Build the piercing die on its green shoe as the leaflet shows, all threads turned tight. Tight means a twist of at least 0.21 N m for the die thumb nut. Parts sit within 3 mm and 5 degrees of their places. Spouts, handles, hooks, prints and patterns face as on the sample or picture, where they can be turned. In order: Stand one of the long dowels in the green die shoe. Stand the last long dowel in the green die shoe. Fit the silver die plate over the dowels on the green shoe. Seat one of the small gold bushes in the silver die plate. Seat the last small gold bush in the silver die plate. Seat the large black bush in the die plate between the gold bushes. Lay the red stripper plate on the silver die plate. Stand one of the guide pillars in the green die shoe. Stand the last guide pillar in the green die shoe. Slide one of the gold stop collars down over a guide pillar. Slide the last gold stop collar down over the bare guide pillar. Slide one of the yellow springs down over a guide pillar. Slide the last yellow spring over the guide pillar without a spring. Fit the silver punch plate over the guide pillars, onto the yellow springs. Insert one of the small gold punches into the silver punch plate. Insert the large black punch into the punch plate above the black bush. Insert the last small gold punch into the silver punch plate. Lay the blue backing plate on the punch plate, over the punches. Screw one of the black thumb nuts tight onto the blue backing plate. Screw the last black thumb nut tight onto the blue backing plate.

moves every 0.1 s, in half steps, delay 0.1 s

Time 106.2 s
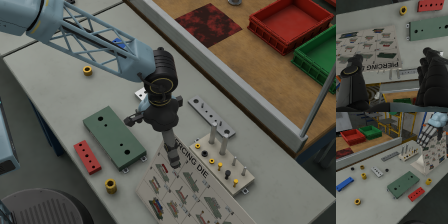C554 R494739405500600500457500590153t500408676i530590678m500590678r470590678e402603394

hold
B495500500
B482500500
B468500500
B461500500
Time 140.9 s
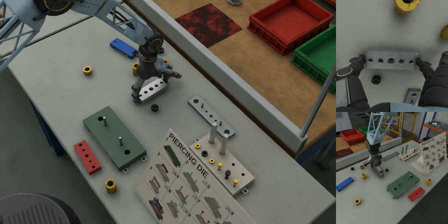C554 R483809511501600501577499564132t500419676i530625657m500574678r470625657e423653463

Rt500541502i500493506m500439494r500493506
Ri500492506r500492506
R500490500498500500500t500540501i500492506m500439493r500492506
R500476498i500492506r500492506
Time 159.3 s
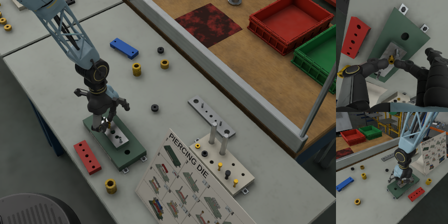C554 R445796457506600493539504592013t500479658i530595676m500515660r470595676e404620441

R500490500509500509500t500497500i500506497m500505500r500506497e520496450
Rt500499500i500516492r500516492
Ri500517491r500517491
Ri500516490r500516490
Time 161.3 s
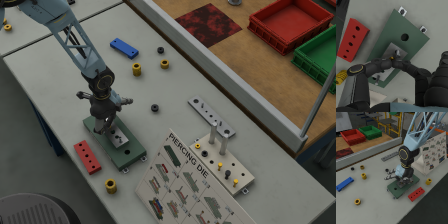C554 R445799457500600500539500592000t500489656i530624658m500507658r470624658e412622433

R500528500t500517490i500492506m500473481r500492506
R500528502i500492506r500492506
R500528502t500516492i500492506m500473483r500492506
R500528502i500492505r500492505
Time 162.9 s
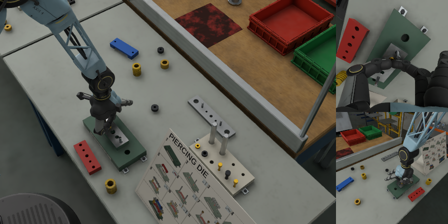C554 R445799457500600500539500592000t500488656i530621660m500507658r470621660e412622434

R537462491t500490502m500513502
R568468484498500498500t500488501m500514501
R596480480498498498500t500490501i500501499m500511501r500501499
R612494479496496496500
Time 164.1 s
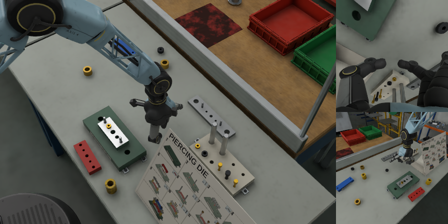C554 R497795446506600495534503594028t500473658i530625657m500524660r470625657e428634423

R610518477497496494500
R598518480497498494500
R580516485
R557514491
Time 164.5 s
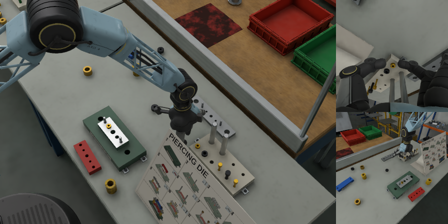C554 R519798441510599493532504595028t500473658i530625657m500524660r470625657e438645421

R537514493
R518510496
R506506499500498498500
R502502500
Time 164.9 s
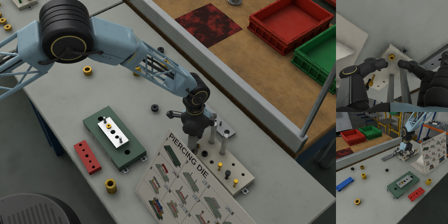C554 R528801439511599492532504595028t500473658i530625657m500524660r470625657e442651420

R500502500500500498500
hold
hold
hold
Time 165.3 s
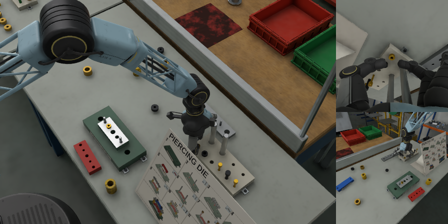C554 R528802439512599492532503595028t500473658i530625657m500524660r470625657e442651420

hold
R500506500
R500510500
R500516500
R500518500
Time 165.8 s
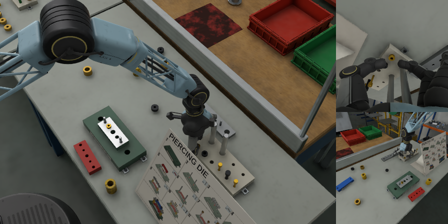C554 R528803439512599492532503595028t500473658i530625657m500524660r470625657e442652420

R498516500
R498514500t500502500m500498500
R500508500t500505500m500495500
R500506500t500505500
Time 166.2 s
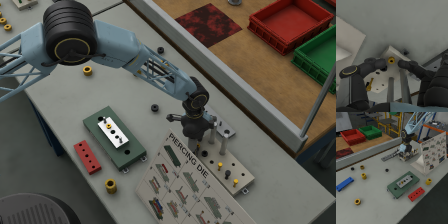C554 R528806439512599492532503595028t500474658i530625657m500524660r470625657e443654421

Rt500504500m500495500
Rt500503500m500495500
Rt500503500m500495500
R500500500t500503500m500495500
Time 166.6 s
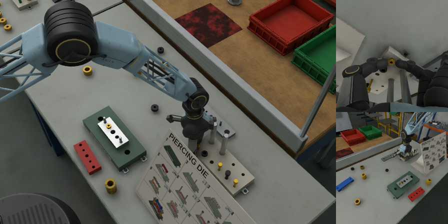C554 R528806439512599492532503595017t500478658i530625657m500518660r470625657e444654421

Rt500504500m500495500
Rt500500499i500499501m500498499r500499501
Rt500502498i500496504m500496497r500496504
Ri500494505r500494505
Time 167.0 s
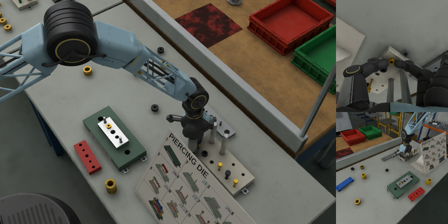C554 R528806439512599492532503595013t500480658i530624657m500515661r470624657e444654421

Rt500504499i500492506m500495498r500492506
R500492500i500492506r500492506
R500478500t500503499i500494505r500494505
R494464499t500503498i500495504m500494497r500495504
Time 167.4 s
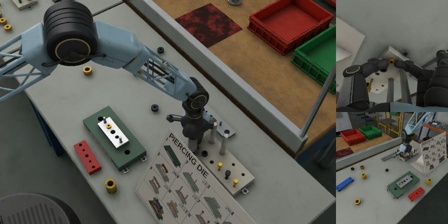C554 R528805439512599492532503595011t500480658i530615664m500515660r470615664e443654421

R482458500t500504498i500493505m500493497r500493505
R457456504500504500500
R427458508500510502500t500505497i500493504m500492496r500493504
R403458510500516502500t500506497i500494504m500491496r500494504
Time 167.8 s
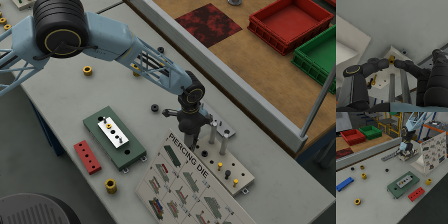C554 R522797440512599492533503594011t500480658i530609669m500514660r470609669e439647420

R393462509500518504500i500493504r500493504
R391464509502520504500i500493504r500493504
R391466509502520504500
R391466507502522504500
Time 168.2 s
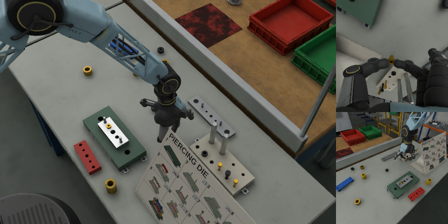C554 R501790442510599492545503589011t500480658i530600674m500514660r470600674e427633424

R391468509500522504500i500497501m500491495r500497501
R391472509502522504500
R389476511501520506500i500497501r500497501
R387486509501520506500
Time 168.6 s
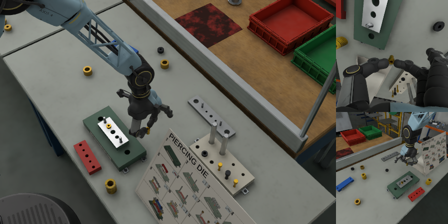C554 R479784443507599492558502582011t500480658i530597675m500514660r470597675e414622427

R387498509502520504500
R399516510502516504500
R423532508500510502500
R451544504
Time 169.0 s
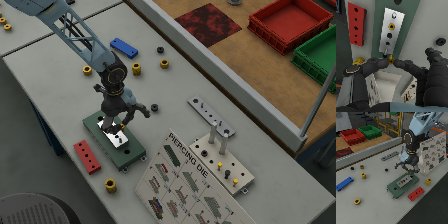C554 R458785445504600493567503574011t500480658i530596676m500514660r470596676e404615430

R476542502500502502500
R490528501
R498514500
R498506500
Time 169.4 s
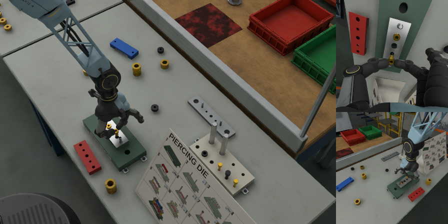C554 R453792446504600492568503573011t500480658i530596676m500514660r470596676e406618434

hold
hold
hold
hold
